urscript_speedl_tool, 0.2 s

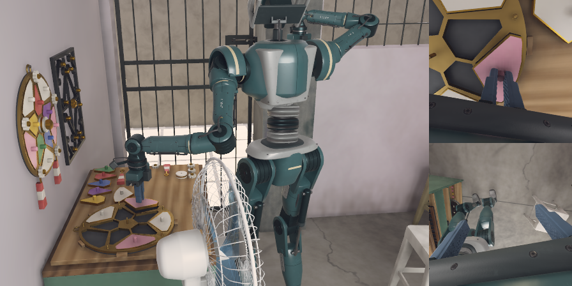R 397 298 1963, 0 100 0, 89 0 45, 110. L -279 688 1308, -1 100 1, 21 0 98, 11. Base. Camera 753, 0 34 94, 100 1 0

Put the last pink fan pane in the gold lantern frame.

speedl(in_tool([0.000, 0.000, 0.000, 0.00, 0.00, 0.00]), a=5) # right
rq_move(0) # right
speedl(in_tool([0.004, -0.001, 0.021, 0.00, 0.17, 0.05]), a=5) # left
rq_move(254) # left
set_base([0.000, 0.000, 0.00])
